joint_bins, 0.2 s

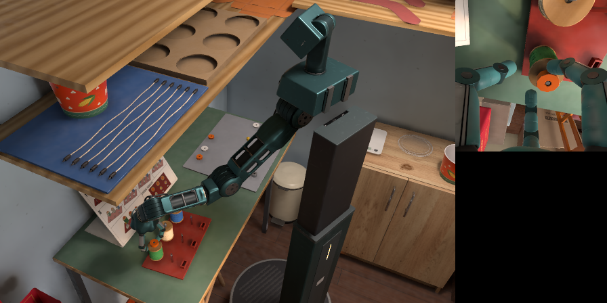R joints -78 46 52 -37 -83 -112, 260 534 982, 0 -1 -100, -99 -17 0, 46, tips 0 -31 152, 28 16 153, -27 16 152. Torso joints 794. Base. Camera -610 916 2223, 56 -50 -66, -66 -75 1

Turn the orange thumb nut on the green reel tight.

118 137 109 124 130 142 77 128 127 128 128 128 128 127 129 129 128 128 128 128
